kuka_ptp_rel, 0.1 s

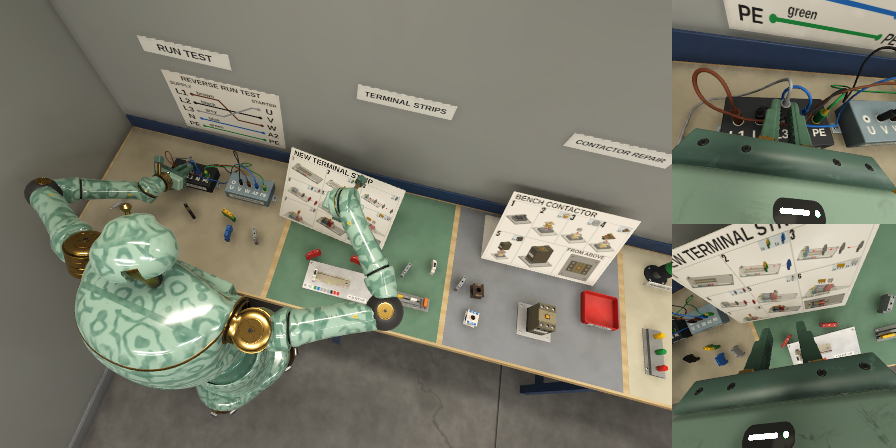R joints 109 65 -92 112 -119 94 -160, 489 -293 313, 36 13 -93, 3 -99 -13, 34. L joints 65 70 -99 111 -2 -45 112, 522 348 95, 86 -6 -50, -7 -100 -1, 12. Torso joints 393. Base. Camera -46 -451 1415, 40 13 -91, 38 -92 4

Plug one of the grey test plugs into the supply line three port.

L: PTP_REL {A1 -0.14, A2 -0.07, A3 0.02, A4 -0.06, A5 -0.16, A6 -0.05, A7 0.14}
L: GRIP(0.5)
